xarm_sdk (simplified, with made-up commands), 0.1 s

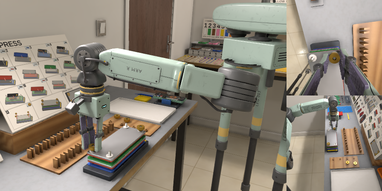R 755 -76 936, 0 0 -100, 38 -93 0, 24. Base. Camera 1034 572 1306, -54 -78 -31, -83 56 3
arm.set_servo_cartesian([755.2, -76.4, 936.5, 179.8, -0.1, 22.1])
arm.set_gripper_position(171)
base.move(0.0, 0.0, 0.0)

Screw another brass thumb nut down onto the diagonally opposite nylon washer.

arm.set_servo_cartesian([756.1, -77.2, 936.5, 179.8, -0.1, -8.9])
arm.set_gripper_position(130)
